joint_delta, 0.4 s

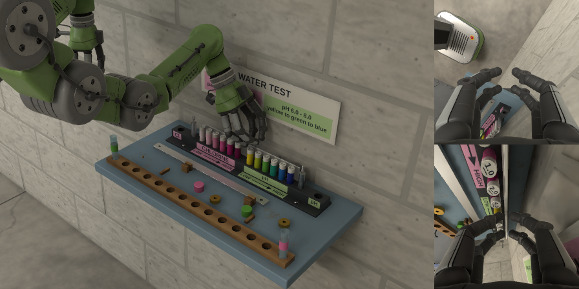R joints -12 34 11 53 108 120 148, 645 -206 90, 11 -50 -86, 99 2 11, 9, tips 18 -13 146, 18 12 146, -18 11 145, -18 -10 146. L joints 6 -9 69 55 115 154 -41, 509 243 156, 0 0 -100, 87 50 0, 16, tips 18 16 146, 18 -16 147, -18 -16 147, -18 16 147. Torso joints 793. Base. Camera -230 -861 770, 63 56 -54, 66 -75 1

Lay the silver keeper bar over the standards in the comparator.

R525430581573492618374504t500498500i500502501m500502501r500497501 L500502498499501499500501t500501500i500500500m500500500r500501500 B500500500
